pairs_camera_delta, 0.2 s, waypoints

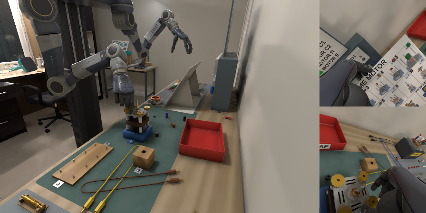R -127 9 660, -1 92 38, 37 36 -86, 20, tips 19 24 124, 15 75 125, 6 43 74, -10 40 66, -22 39 59. L 130 -352 1022, -2 92 39, -81 -24 53, 96, tips 15 12 123, 21 -106 124, 4 -106 125, -13 -107 122, -28 -104 102. Base. Camera 1202, 2 -92 -39

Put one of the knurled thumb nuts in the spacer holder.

R: position x=-10 y=+0 z=+0 rotation rx=+0.3 ry=+0.0 rz=+0.1 grip=+4 thumb thumb_x=-3 thumb_y=-4 thumb_z=+1 index index_x=+0 index_y=+0 index_z=+0 middle middle_x=+0 middle_y=+0 middle_z=-1 ring ring_x=+0 ring_y=+0 ring_z=+0 little little_x=+0 little_y=+0 little_z=+0 | L: position x=-1 y=+0 z=-2 | base forward=+0 left=+0 turn_left=+0.0
